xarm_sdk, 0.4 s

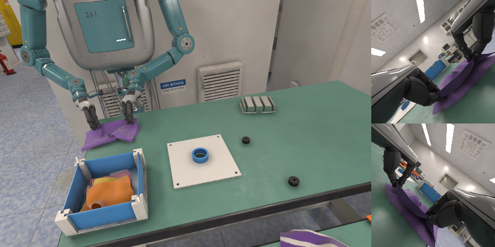R 356 -105 38, 51 20 -84, 80 25 54, 0, tips 14 42 124, 23 49 125, 3 49 125. L 358 32 36, 53 -11 -84, -83 12 -54, 0, tips 13 -38 125, 22 -46 124, 5 -47 125. Base. Camera 1102 175 503, -81 10 -57, 18 98 -8
right.set_servo_cartesian([356.5, -104.6, 38.3, 147.0, -1.9, 108.5])
right.set_gripper_position(0)
right.move_thumb(14.2, 42.3, 124.2)
right.move_index(23.3, 49.1, 125.3)
right.move_middle(3.1, 49.0, 125.5)
left.set_servo_cartesian([358.3, 31.7, 36.2, -147.2, -1.3, -99.2])
left.set_gripper_position(0)
left.move_thumb(13.4, -37.9, 124.9)
left.move_index(22.3, -46.1, 124.2)
left.move_middle(5.2, -47.0, 125.1)
base.move(0.0, 0.0, 0.0)

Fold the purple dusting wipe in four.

right.set_servo_cartesian([348.0, -105.0, 29.9, 142.0, -0.9, 108.6])
right.move_thumb(17.2, 60.4, 116.9)
right.move_index(19.6, 36.2, 119.8)
right.move_middle(4.3, 42.2, 122.0)
left.set_servo_cartesian([351.6, 31.7, 28.1, -141.6, -0.4, -100.2])
left.move_thumb(16.9, -58.7, 117.1)
left.move_index(19.6, -35.9, 119.5)
left.move_middle(5.1, -41.3, 121.9)
